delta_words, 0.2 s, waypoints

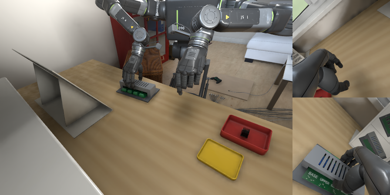R -79 380 626, 0 100 1, -53 1 -85, 46, tips 14 16 124, 21 77 125, 4 77 125, -13 77 121, -27 74 110. L 109 294 432, 0 100 1, 53 -1 85, 24, tips 15 -20 124, 15 -73 125, 6 -44 74, -10 -40 66, -21 -39 60. Camera 430, -5 60 80, 100 8 0

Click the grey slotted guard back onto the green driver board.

R down 12 away 2 cw 1 close 15t502540487i499480496m501489497r501494499l499500500 L down 1 near 1 tipnear 1 cw 1 open 1t500499500i500501500m500500500r500500500l500500499
